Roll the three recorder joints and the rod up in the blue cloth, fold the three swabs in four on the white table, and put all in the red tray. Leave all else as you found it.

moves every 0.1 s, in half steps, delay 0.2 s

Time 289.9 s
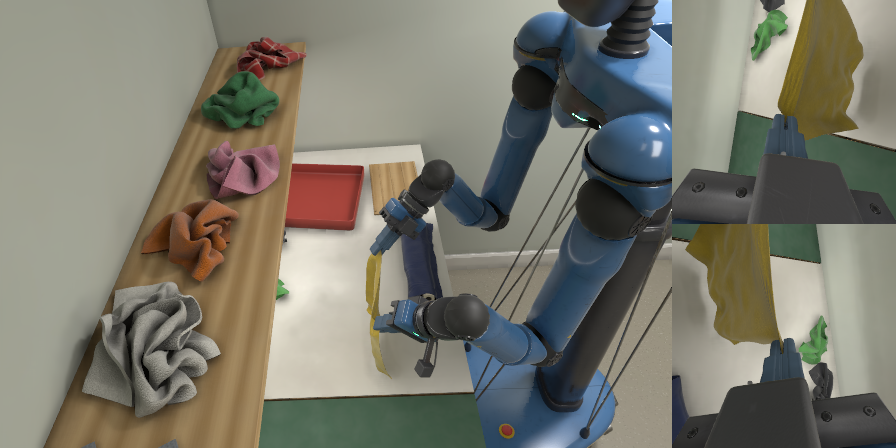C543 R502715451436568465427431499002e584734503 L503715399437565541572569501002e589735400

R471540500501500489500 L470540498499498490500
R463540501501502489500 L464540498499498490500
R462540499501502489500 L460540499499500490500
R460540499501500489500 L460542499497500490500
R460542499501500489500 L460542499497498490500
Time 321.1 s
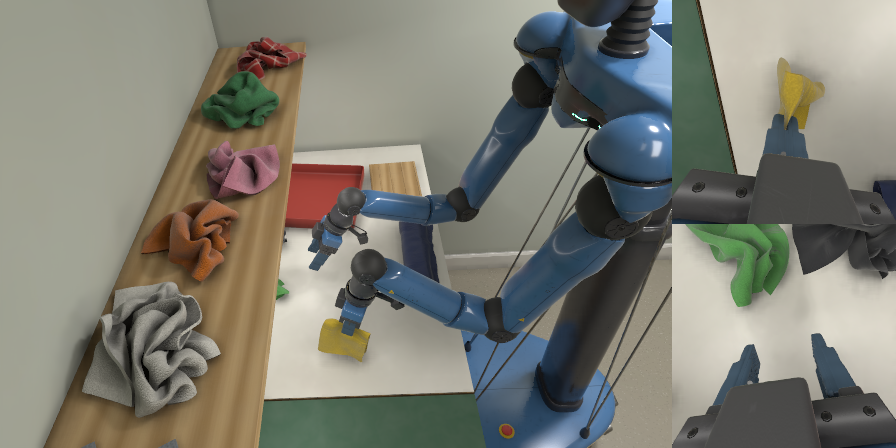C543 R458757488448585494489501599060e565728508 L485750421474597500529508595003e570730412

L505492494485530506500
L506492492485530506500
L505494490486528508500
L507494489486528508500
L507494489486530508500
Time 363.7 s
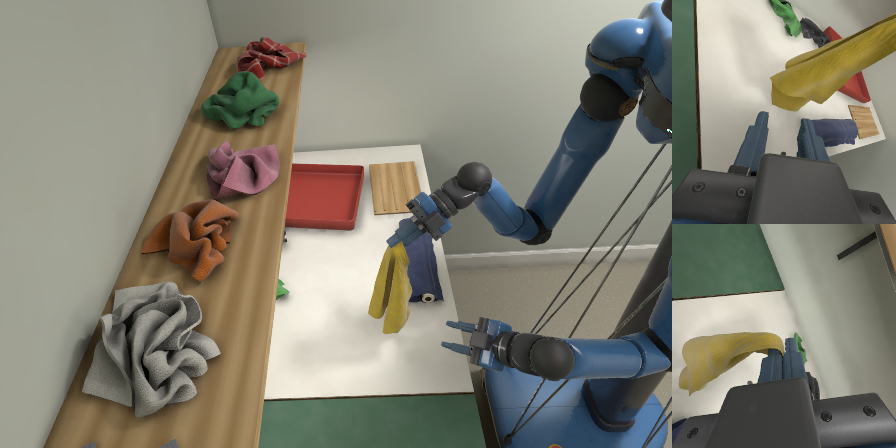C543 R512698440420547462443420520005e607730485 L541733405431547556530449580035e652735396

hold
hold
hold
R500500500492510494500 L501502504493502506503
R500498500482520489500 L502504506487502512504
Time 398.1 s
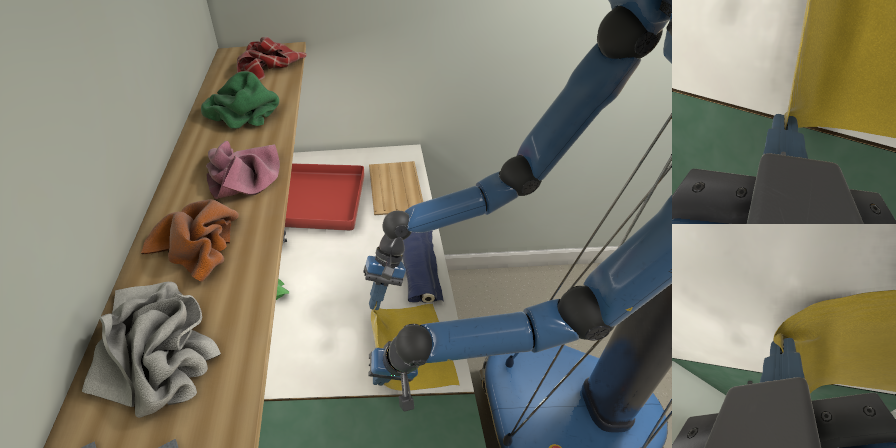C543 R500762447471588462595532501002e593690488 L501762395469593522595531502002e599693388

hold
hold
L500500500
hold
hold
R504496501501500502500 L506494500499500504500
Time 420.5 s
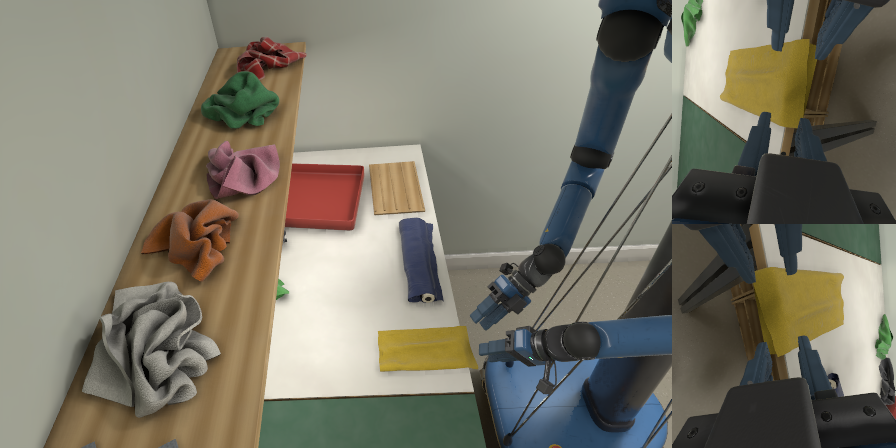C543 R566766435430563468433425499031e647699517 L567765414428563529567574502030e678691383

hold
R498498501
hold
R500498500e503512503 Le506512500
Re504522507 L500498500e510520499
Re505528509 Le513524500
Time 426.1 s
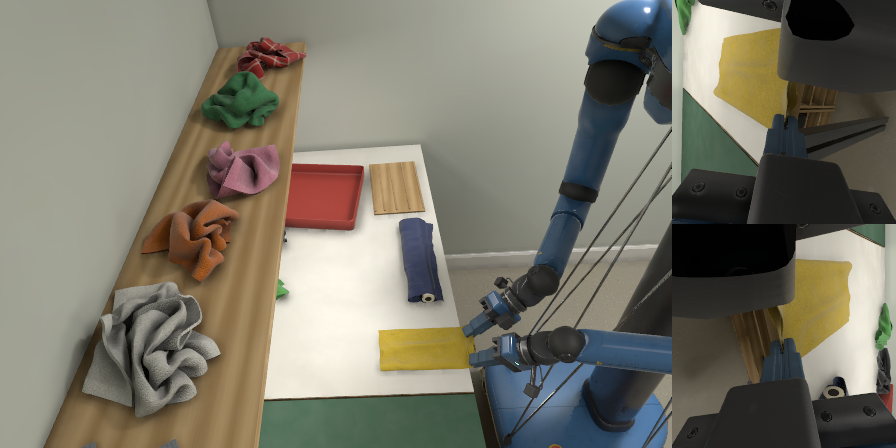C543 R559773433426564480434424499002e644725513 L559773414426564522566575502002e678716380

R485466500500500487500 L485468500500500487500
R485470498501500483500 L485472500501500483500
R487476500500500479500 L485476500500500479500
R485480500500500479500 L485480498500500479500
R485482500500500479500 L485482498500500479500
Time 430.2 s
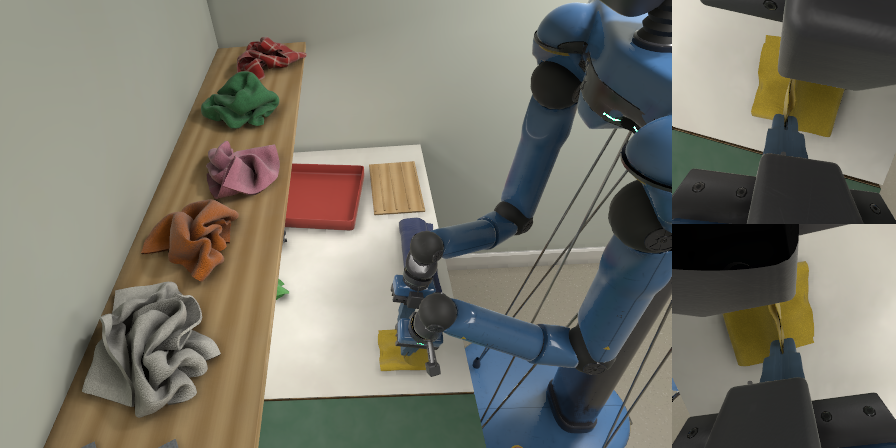C543 R519759432476595480403475498002e595725489 L519759413476594524597524502002e610726390

hold
hold
hold
R500500500499500490500 L500500500500500492500
R496504499501500481500 L494504500501500481500
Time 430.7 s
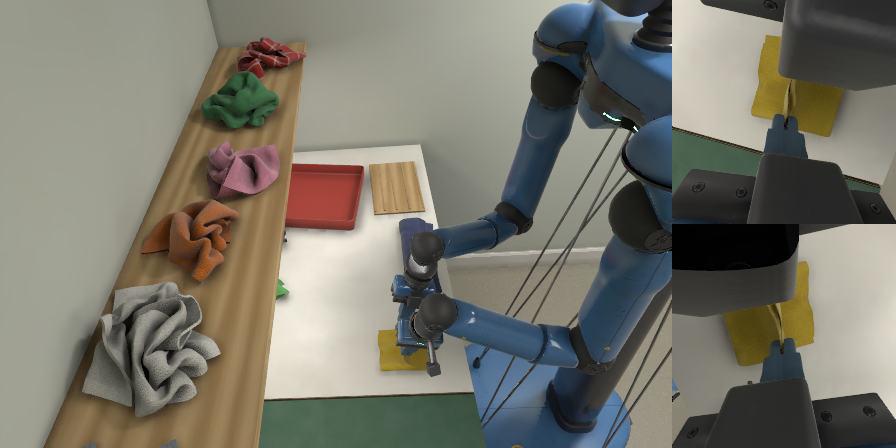C543 R518759432476595480403475498002e595725490 L519759413476594524597524502002e609726390

R487506500501500477500 L487508500501500477500
R485510500501500477500 L485510500501500477500
R486512502501500477500 L485512500500500477500
R486512502501500477500 L485514500500502477500
R485512500500500477500 L485514500501502477500
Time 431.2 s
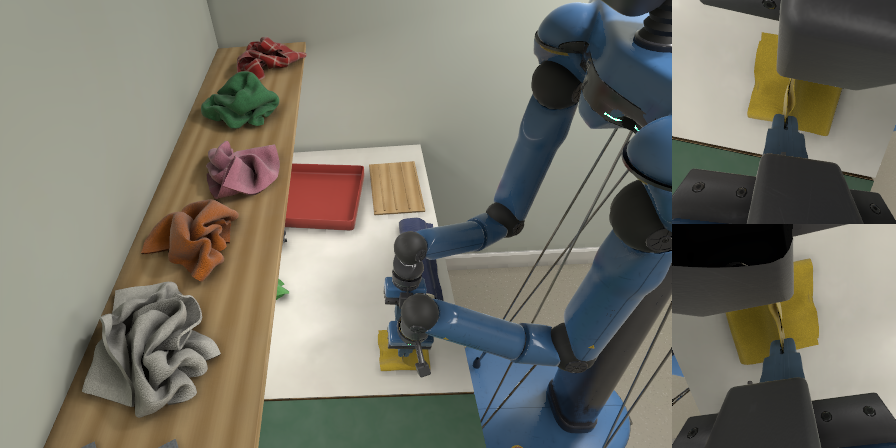C543 R517761432492598481400491498002e587723486 L517760413491597524600509502002e599726391

R487512500500500477500 L485514498500500477500
R487514500500500479500 L487514498500500479500
R487516500501500481500 L489516499501500481500
R489516499501500483500 L490516501499500484500
R492516500501500483500 L490516501499500484500
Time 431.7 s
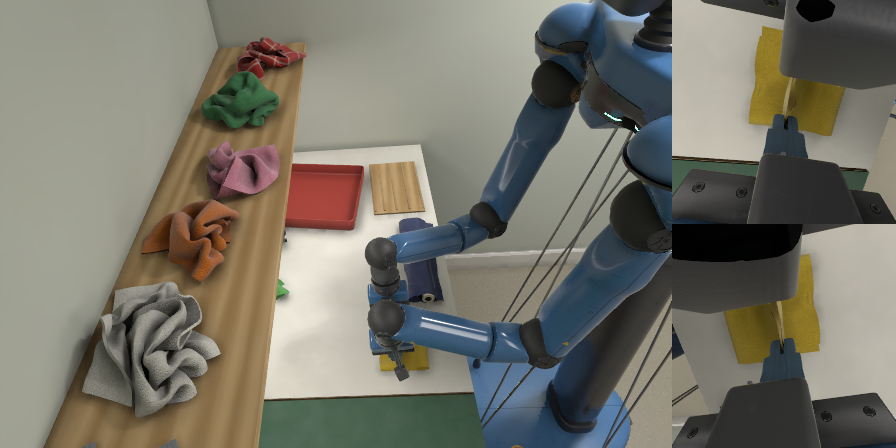C543 R513765432513597481401513498002e575719481 L513765413512596525599487501002e584723392

R492516500501500483500 L492516500501500483500
R492514500499500484500 L492514500501500483500
R492512500500500485500 L494512500500500485500
R496512499500500487500 L496512499500500487500
R498510501501500489500 L498510499499500490500
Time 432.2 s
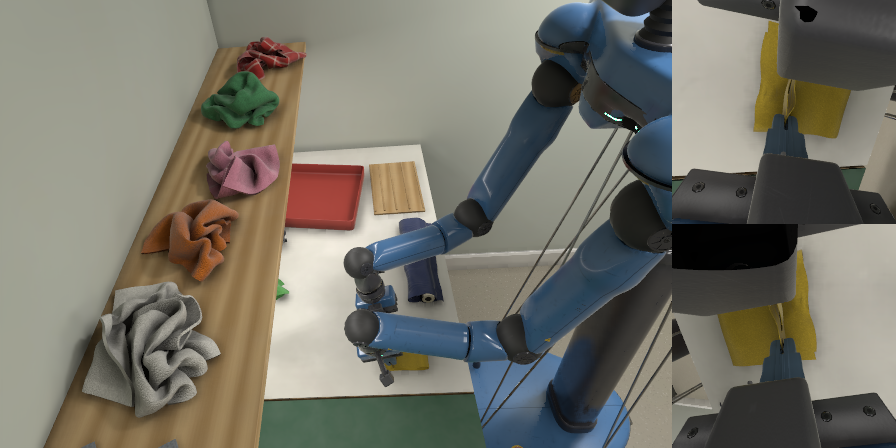C543 R510769433530594482405530498002e565713478 L510769413528593525596470501002e573719393

R498506501500500492500 L498506501499500490500
R500504500500500494500 L500504500
hold
L500500500
hold
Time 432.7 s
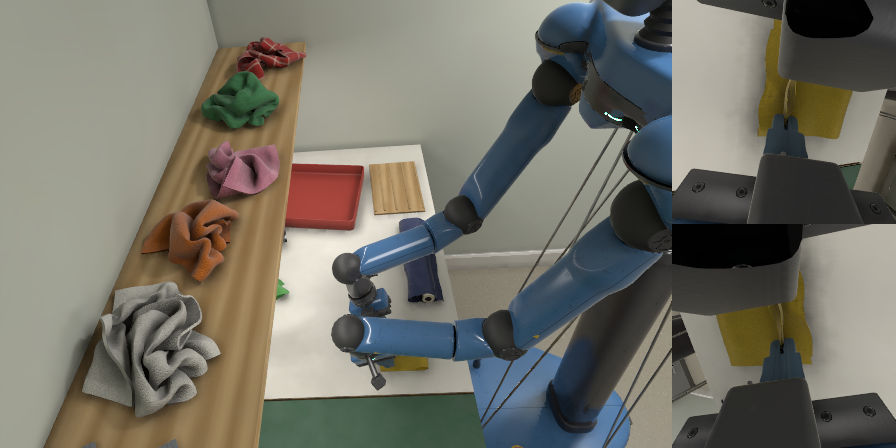C543 R509771432539590482408539498002e559709476 L510772413537589525592461501002e567716393

hold
hold
R500504500501500502511 L500500500500500500511
hold
hold
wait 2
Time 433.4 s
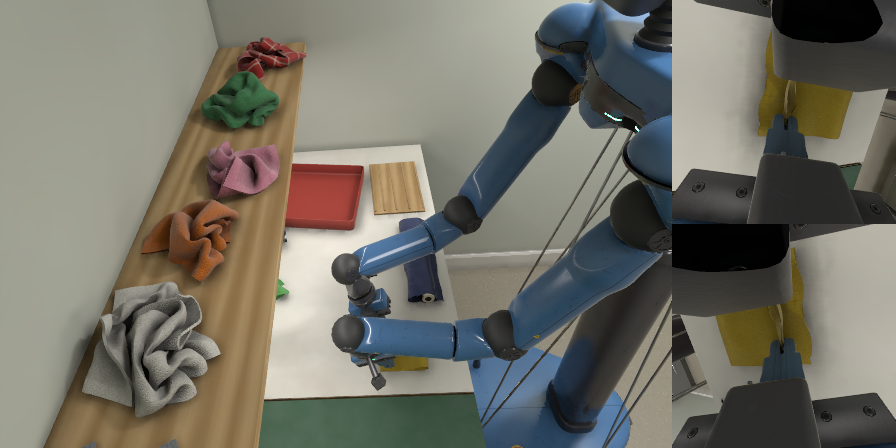C543 R509771432539590482408539498002e558709476 L510772413537590525592461501002e567716393

hold
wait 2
R498498501 L498498501
R494498500 L494498500
R487496500 L487496500
R484496501 L483496499
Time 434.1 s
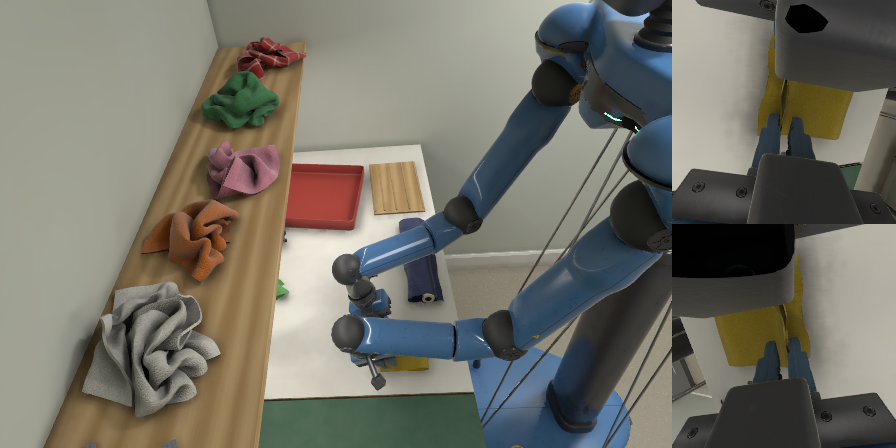C543 R509772432538591482408539498013e559709476 L509772413537589525592461501013e567716393

R480494502499500502500 L479494500501500504500
R477492499498500509500 L475492499501500510500
R477490499500500515500 L475490499500500515500
R477488499501500516500 L477488500498500515500
R479486500499500519504 L481484499499500517504
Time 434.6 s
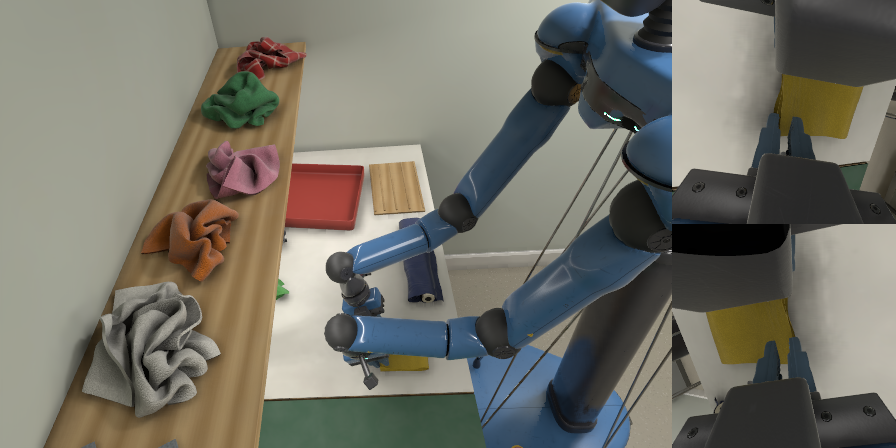C543 R503770432535592482406535498013e556707476 L503770412533591525594466501013e564714393

R482482503500500521500 L484480496500500521500
R487476506500500521508 L486476494500500523508
R487470506499500523500 L488472493500500523500
R490470507499500523512 L489468491499500523512
R490470509500500523500 L491470490498500521500
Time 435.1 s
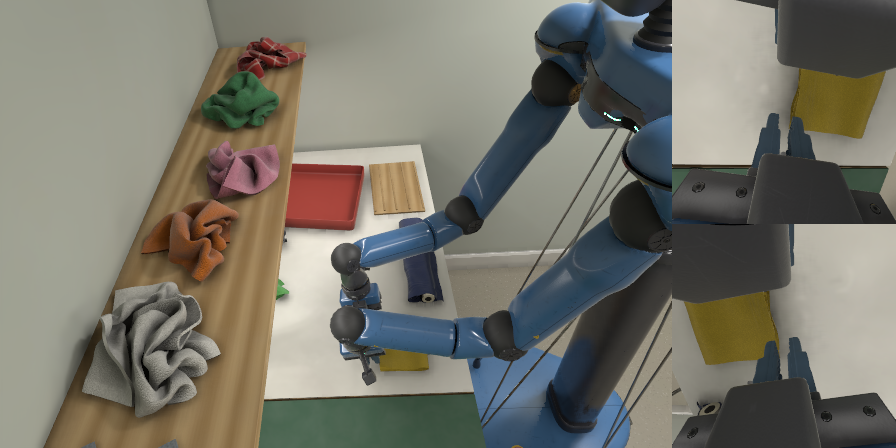C543 R498766433519597482402519498013e560711477 L499766412517595525598482501014e568717393

R492474509500500521505 L491474492500500521504
R493482506498500521500 L494482495500500523500
R497490503499500517500 L497490497501500518500
L499496498500500508500
R500498500501500502500
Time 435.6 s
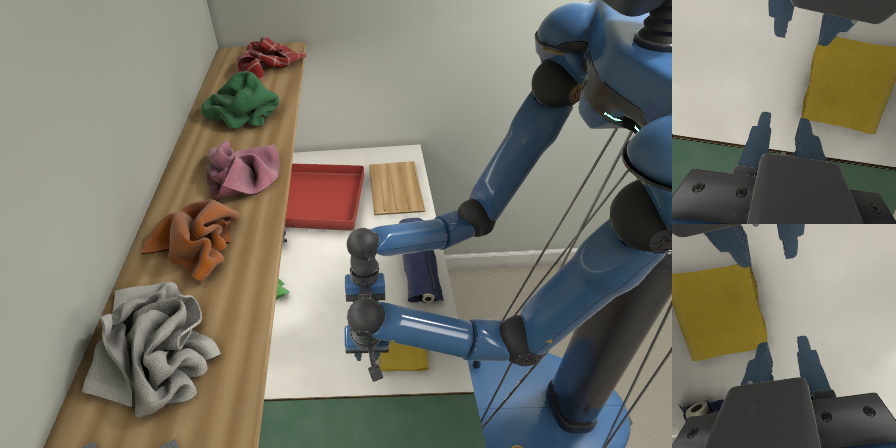C543 R496758435495598481400495498030e570716481 L496758409494597524600505501030e577721392

hold
hold
R508502498506500498509
R516504497512502497518 L502498501
R524506495513502496500
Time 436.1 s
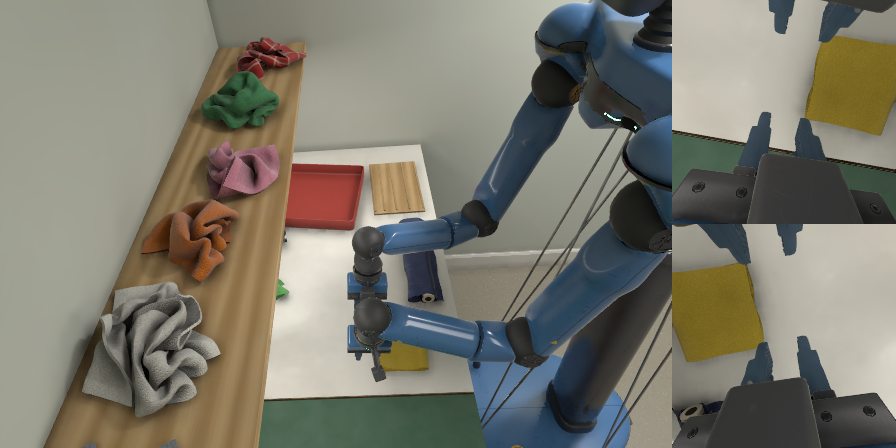C543 R496758435493598481400493498030e570717481 L496758409492597524600507501030e578721392

R531508493512500497522
R537510491511500495500
R539512491513500494509
R539514493513500496500
R538514493512500497500
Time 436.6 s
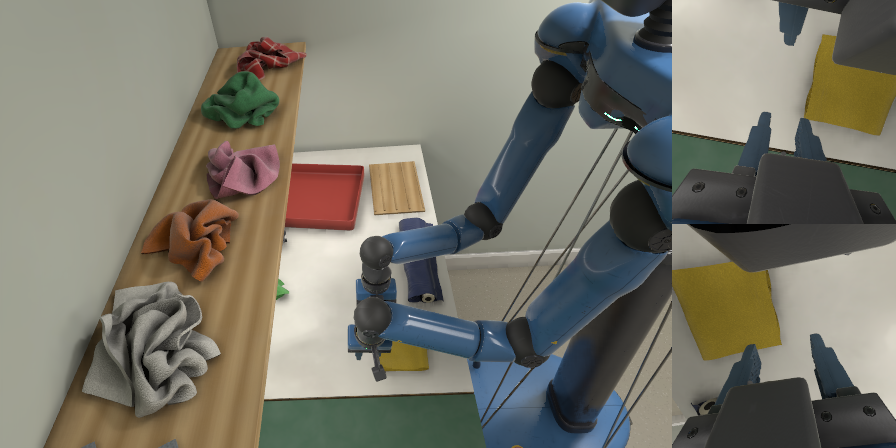C543 R503760434497600492400497498057e572717478 L496758409493597524600507501030e578721392

R534514494
R531516493502500499500
R529518493
R528520496
R522522498
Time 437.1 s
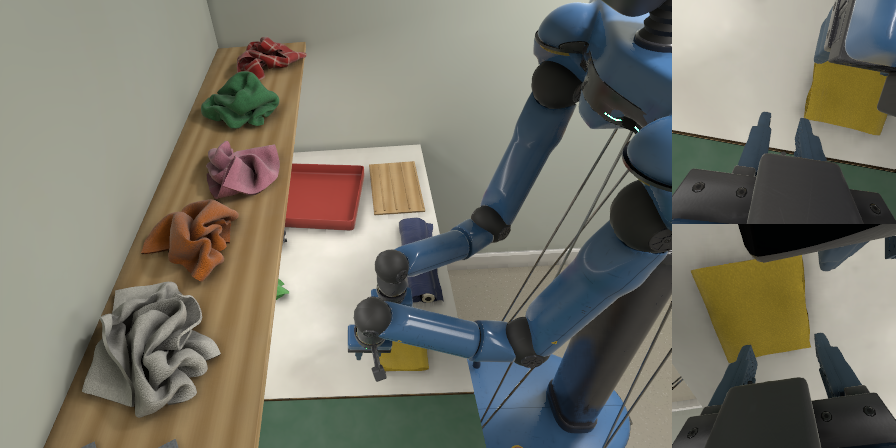C543 R512764431499600500400499498066e577719477 L496758409493597524600507501030e578721392

R518522499
R510522499
R504522499
R502522499
R502518501
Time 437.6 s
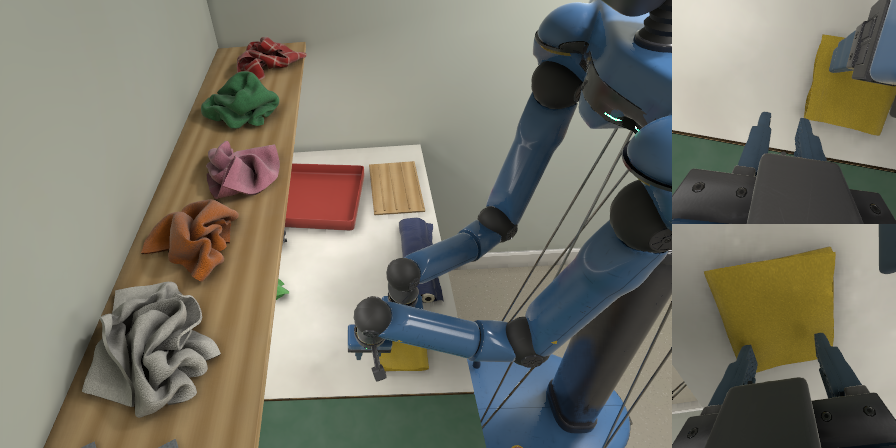C543 R518770431499600500400499498066e581720479 L496758409493597524600507501030e578721392

R502514501
R500510500
R500506500
hold
hold
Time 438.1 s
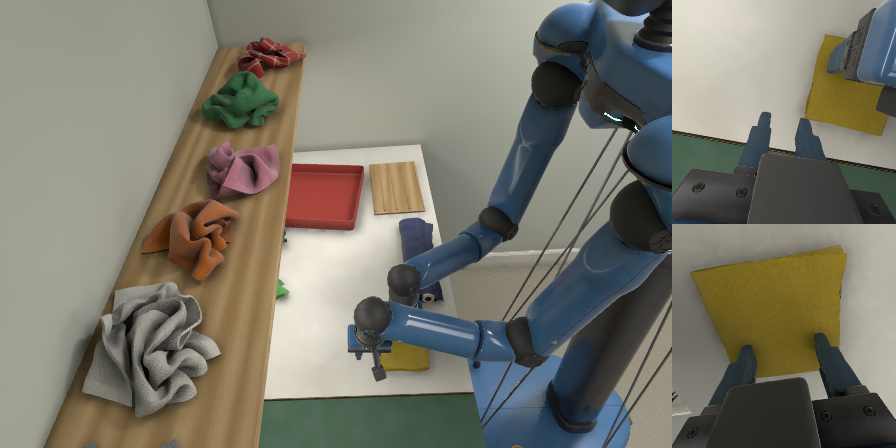C543 R518775431500600500400500498066e582721479 L496758409493597524600507501030e578721392

R500506500
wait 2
R498504507
R494504514
R488504524
R484504532
R484504536
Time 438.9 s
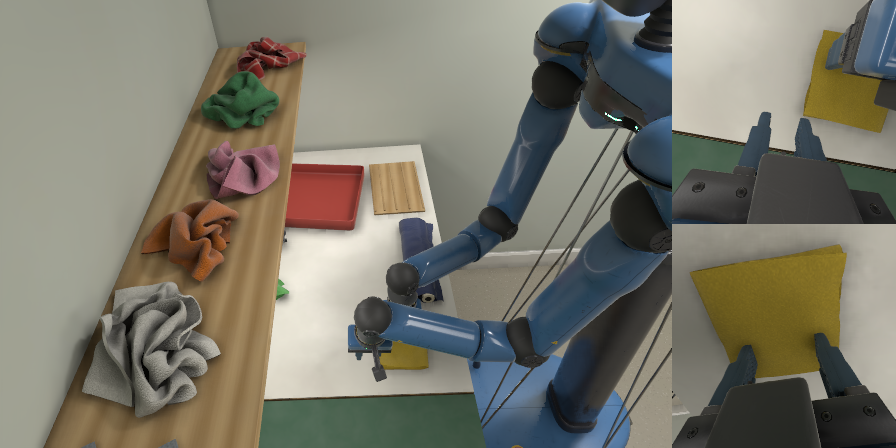C543 R517775433500600500400500498066e582721480 L496758409492597524600507501030e578721392

R485504536
R488504529
R491504519
hold
R499504504
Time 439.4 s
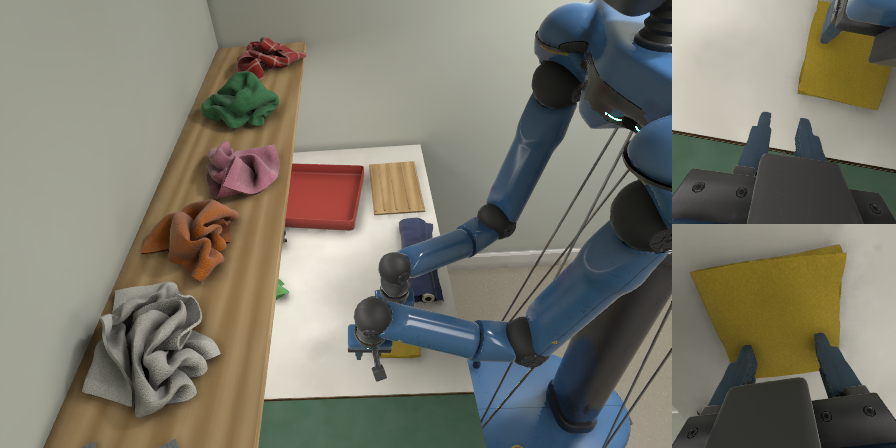C543 R513775440500600500400500498066e582721483 L496758409492597524600507501030e578721392

hold
hold
R491504505
R480504510
R469504513
R461504518
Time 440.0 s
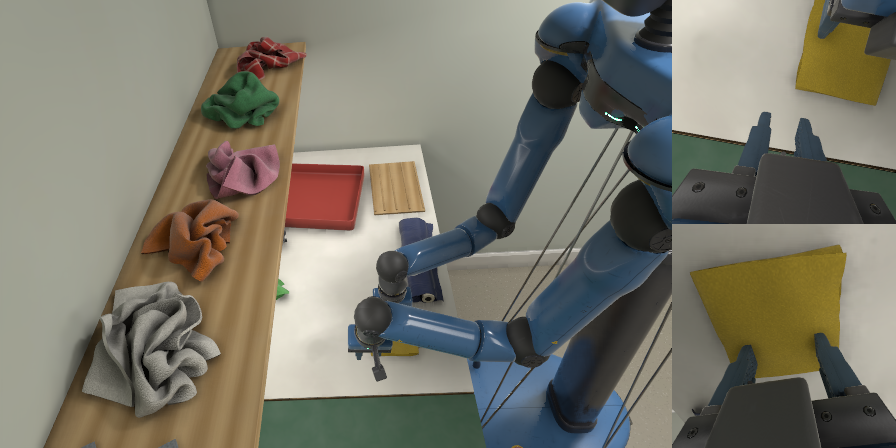C543 R511775442500600500400500498066e580721483 L496758409492597524600507501030e578721392

R461504522
R464504525
R473504529
R480504531
R484504536
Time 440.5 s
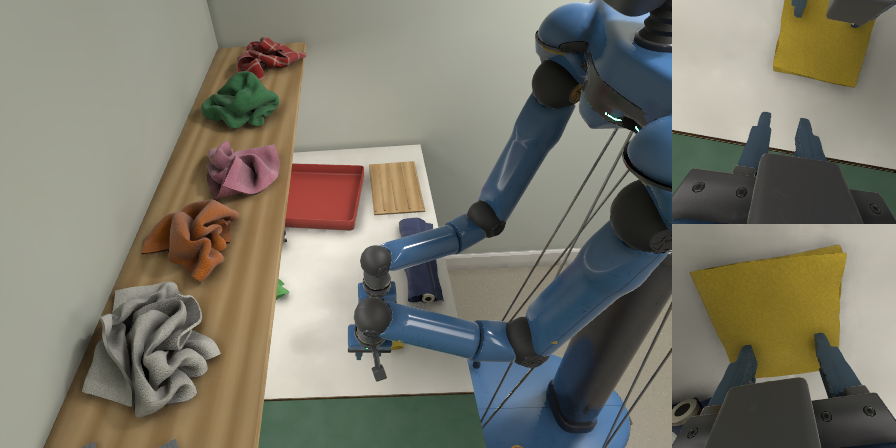C543 R503775447500600500400500498066e575719482 L496758409492597524600507501030e578721392

R485504542
R490504545
R493504548
R497504553
R498504557
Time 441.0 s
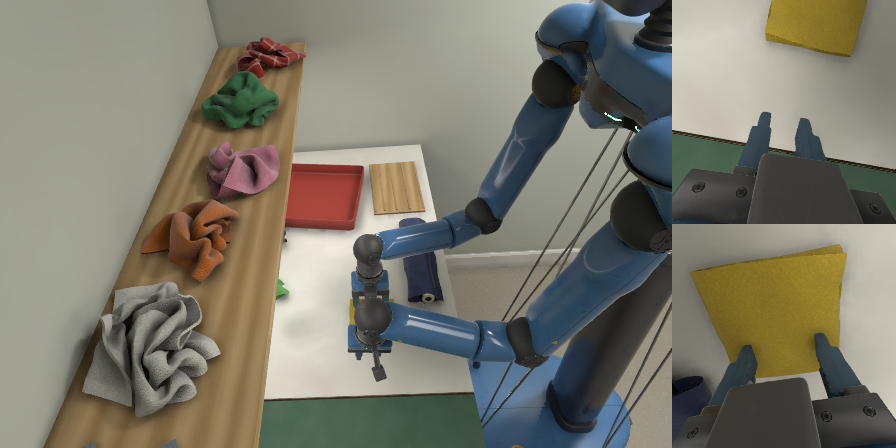C543 R499775457500600500400500498066e574719485 L496758409492597524600507501030e578721392

R499504561
R500504565
R499504569
R498504571
R500504571
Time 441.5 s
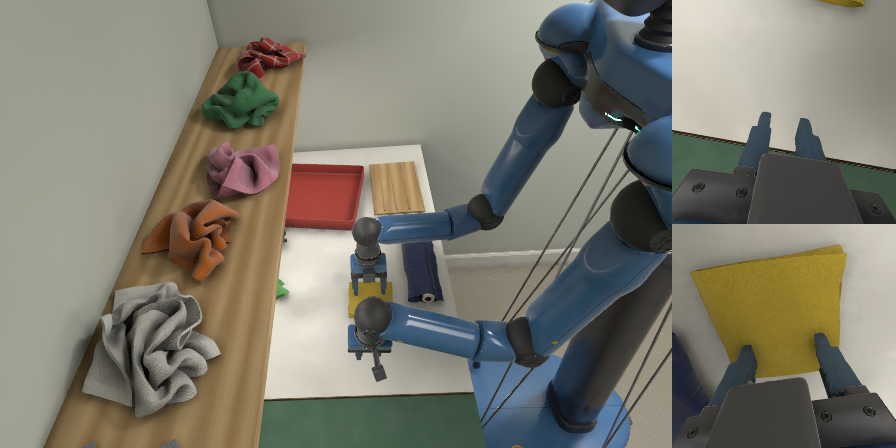C543 R498775473499600500400499498066e576721491 L496758409492597524600507501030e578721392

R499504569
R499504567
R499504567
R501504566
R501504566
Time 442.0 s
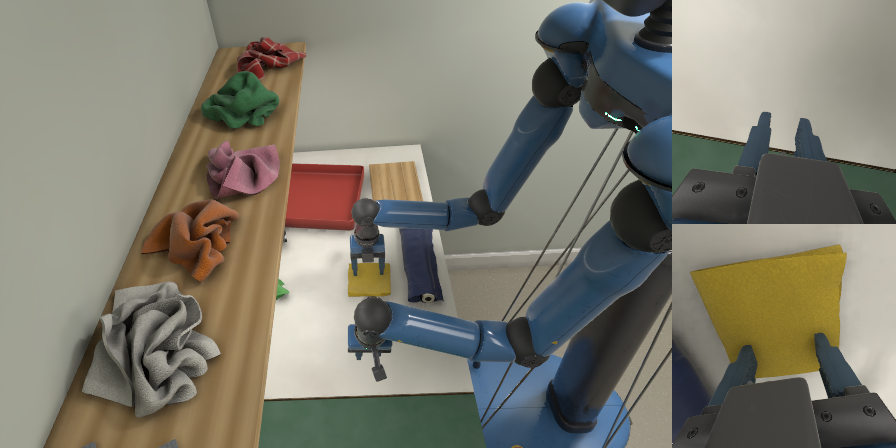C543 R498775492499600500400499498066e578721496 L496758409492597524600507501030e578721392

R501504568
R501504568
R500504565
R500504558
R502504543
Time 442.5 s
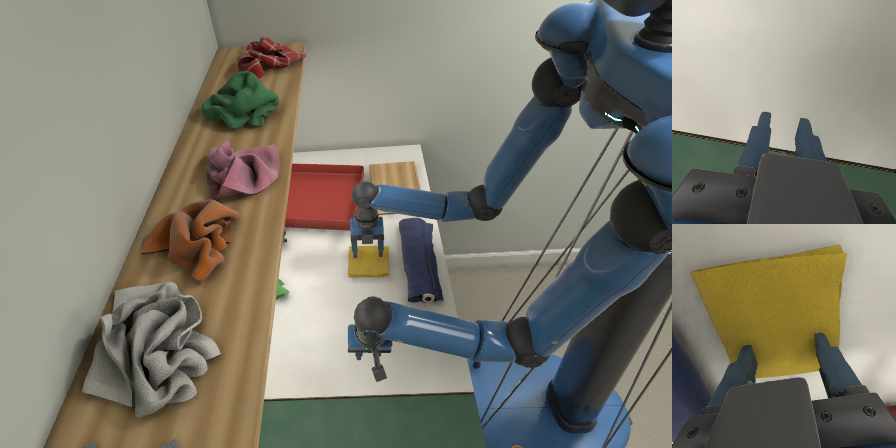C543 R498775509499600500400499498066e578721501 L496758409492597524600507501030e578721392

R502504529
R500504515
R500504506
hold
hold
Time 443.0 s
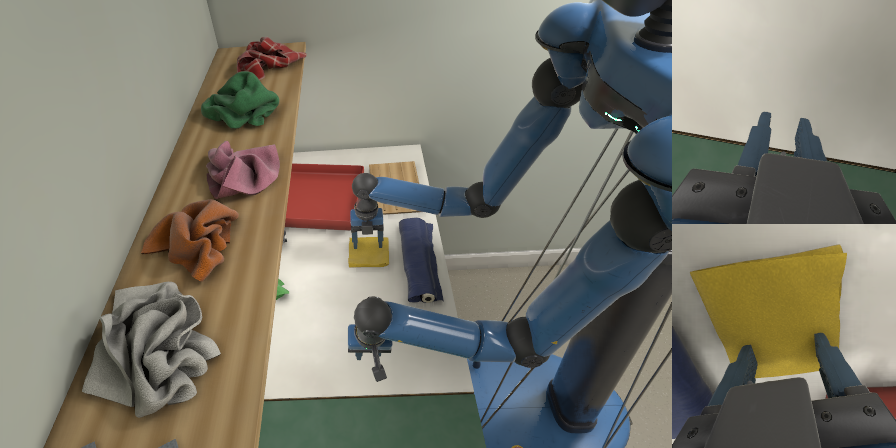C543 R498775518500600500400500498066e577721504 L496758409492597524600507501030e578721392

R501500502
R500494500
R500486500
R498478501500500500494
R495468497500500506500
R494458493500500515489
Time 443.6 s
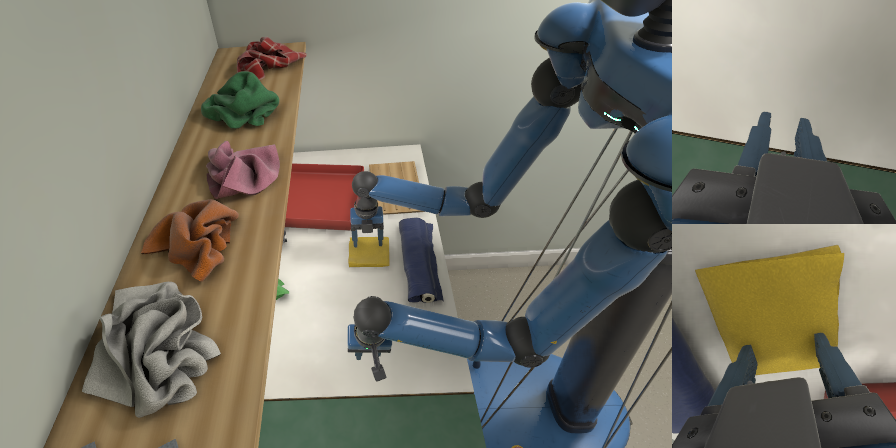C543 R498773518500600500400500498066e577721504 L496758409493597524600507501030e578721392

R490452488499500519500
R486450487499500519484
R486460489501500516500
R489472493501500516500
R495484497499500511500
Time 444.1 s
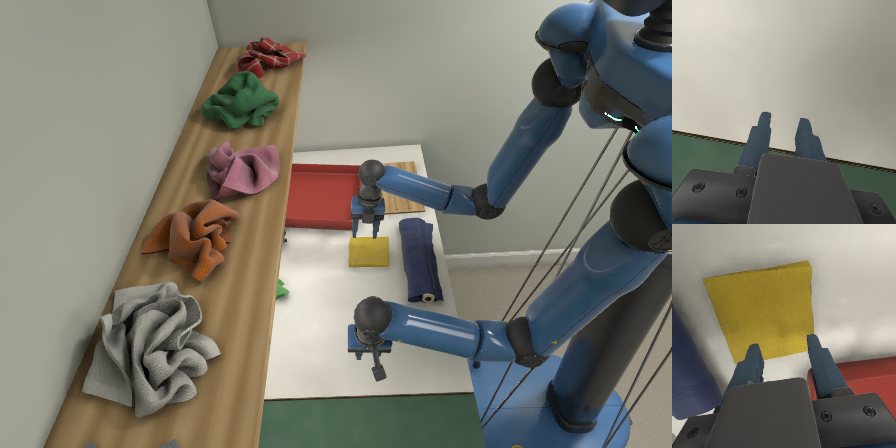C543 R495761516485599500401485498050e580722503 L496758409492597524600507501030e578721392

hold
hold
hold
R494500495498500509497 L495500506501500510500
R489500491496498516495 L489502512504502520500
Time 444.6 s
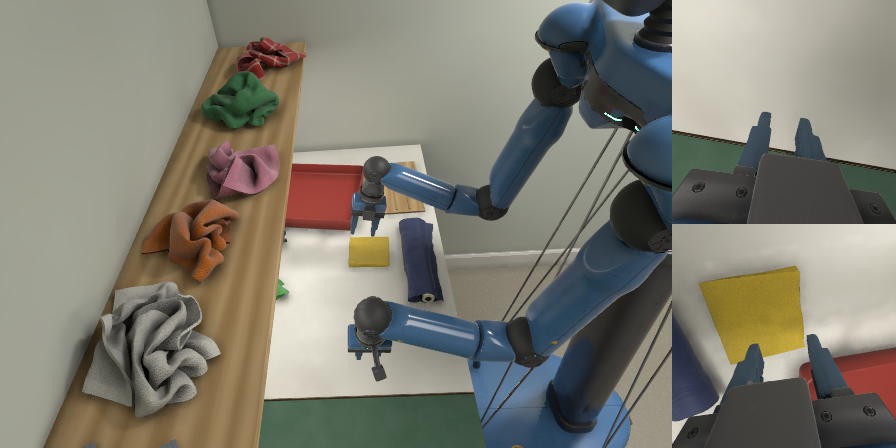C543 R494758515479598500402479498050e582723502 L496758409493597524600507501030e578721392

R481502485497498518500 L479502521505502524500
R471502479495498520500 L472502531503502524500
R461504474495498520500 L462502540504502526500
R454506470495498520496 L453504547505502526500
R446506464495498520500 L449504553505502524500
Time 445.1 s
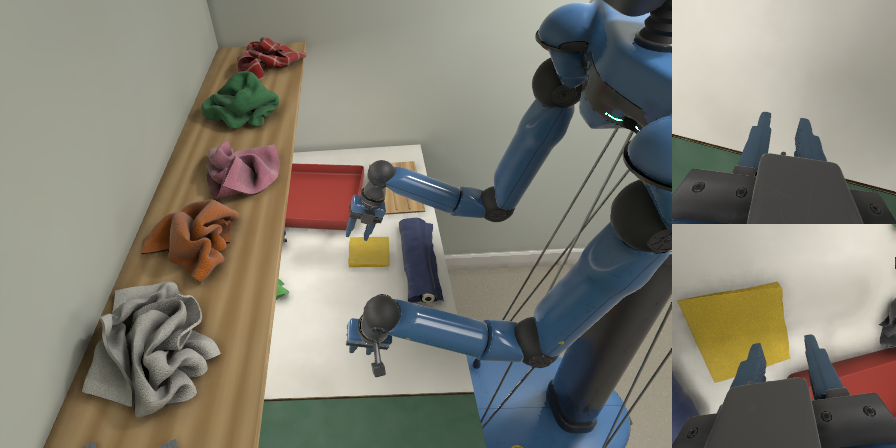C543 R488759510463593496407463498045e586724501 L489758416473592528596528500030e583722393

R443504463497498520500 L446504556505502524500
R443504461497498518500 L442504559505502526500
R443504461495498518496 L441504561504502526500
R443504461495496520500 L443504561503504524500
R443504463495498520497 L444504558505504524500
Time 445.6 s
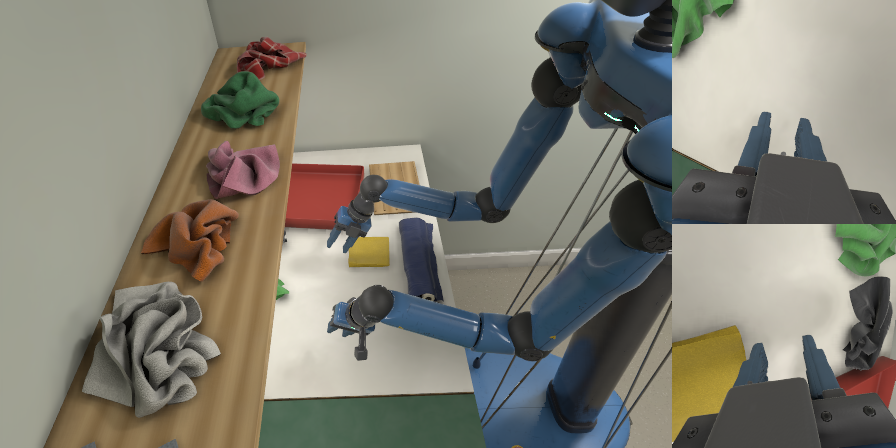C543 R473760501449586492414448498037e583723500 L476760430455583532588548500030e580722396

R447504463495498520500 L447504553505502526500
R451502467495498520500 L454504549504502526500
R458502471495498520500 L461502543504502526500
R467502479497498520496 L467500535505502526500
R477502484497498520500 L476500524505502524500
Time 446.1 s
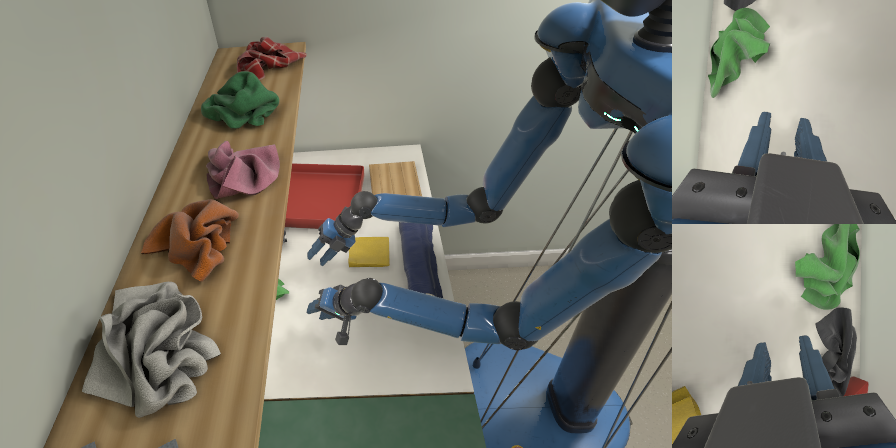C543 R458761491434574488426433498034e577721498 L461761446438570536575567499030e575719401

R486500489495498518500 L486500515504502522500
R494500495497498511500 L495500506502500514500
L500500500
L500498500501500502500
hold
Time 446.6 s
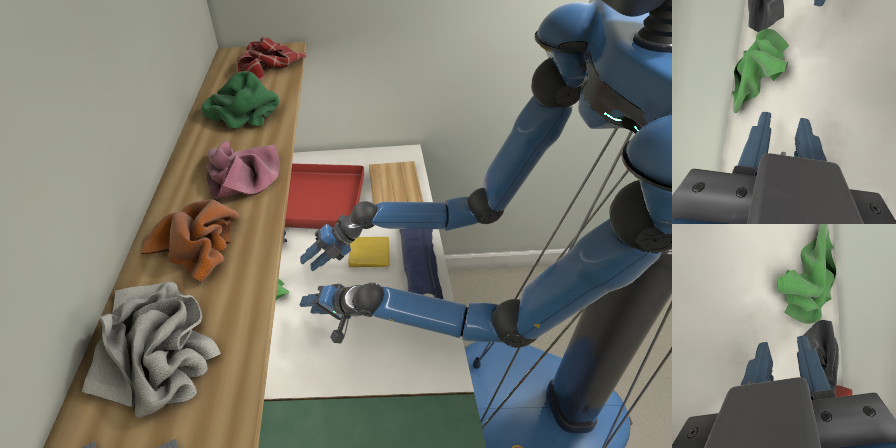C543 R453762488424564485436423499030e578721498 L457762450427556539562579501030e575719402

hold
hold
B505497500
B513493500
B520489500
B523487500
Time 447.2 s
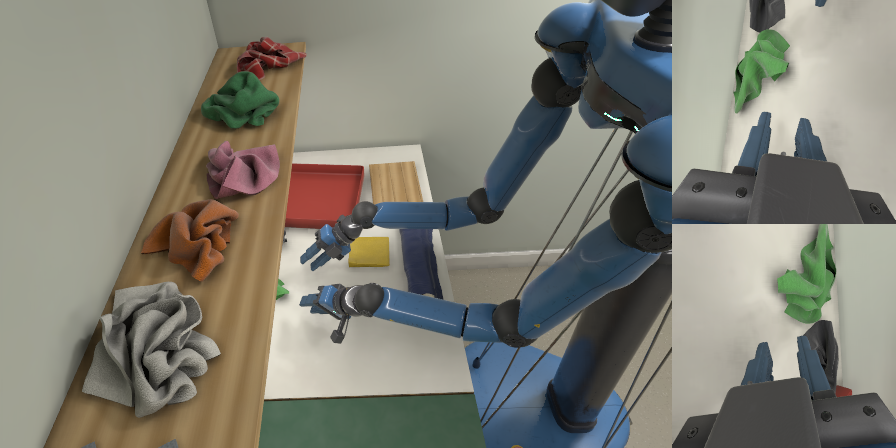C543 R453761488424564485436423499030e577722498 L456761451427556539561579501030e574719402

B521488500
B514492500
B505497500
R509490495
hold
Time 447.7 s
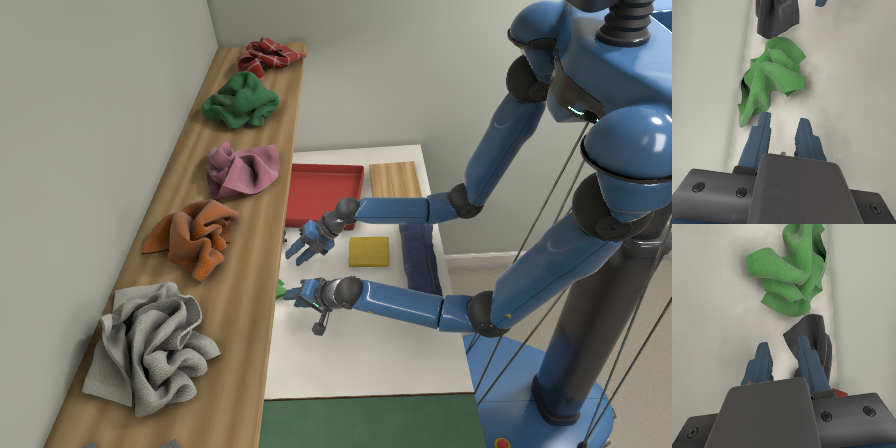C543 R441763495425564485435424499030e567721504 L444762457427557539562579501030e563719408

hold
hold
hold
hold
hold
